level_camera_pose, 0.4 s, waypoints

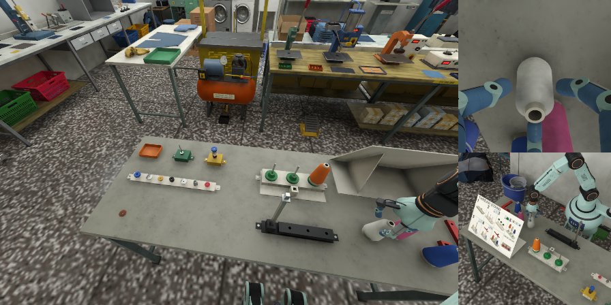R 530 584 185, 1 100 1, 75 -1 67, 55, tips 0 -36 146, 30 17 147, -31 17 146. Base. Camera 1483, 0 76 65, 100 0 0
R633646296501600501575499567055t500500500i500500500m500500500 B500500500

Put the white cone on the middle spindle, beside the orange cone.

R633650296501600501575499567056t500500501i501501500m500501501
